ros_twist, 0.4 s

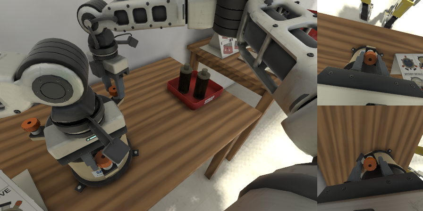R 510 -102 197, 0 0 -100, -91 -41 0, 48. L 300 -13 200, 0 0 -100, -10 99 0, 34. Base. Camera 111 -39 508, 62 -34 -70, -48 -88 0

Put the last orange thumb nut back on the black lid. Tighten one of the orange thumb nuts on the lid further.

right_twist: {linear: {x: 0.001, y: -0.001, z: 0.002}, angular: {x: 0.00, y: 0.01, z: 2.05}}
right_gripper: {position: 0.048}
left_twist: {linear: {x: 0.000, y: -0.001, z: 0.000}, angular: {x: 0.00, y: 0.00, z: -2.24}}
left_gripper: {position: 0.000}
cmd_vel: {linear: {x: 0.000, y: 0.000}, angular: {z: 0.000}}
